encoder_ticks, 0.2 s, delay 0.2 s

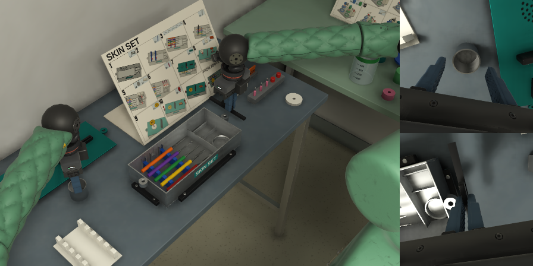R joints 91 50 -94 107 88 -86 46, 765 -239 87, 1 0 -100, 18 -98 0, 7. L joints 80 50 -82 101 -97 92 -58, 800 267 72, 0 0 -100, 95 -32 0, 66. Torso joints 644. Camera -65 519 1099, 56 -43 -71, -60 -80 1
3080,2617,976,3260,3054,1070,2575,7,2962,2612,1116,3197,950,3090,1388,66,644

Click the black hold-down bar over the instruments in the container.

3123,2550,989,3284,3097,1036,2664,0,2971,2612,1120,3197,957,3099,1388,66,631
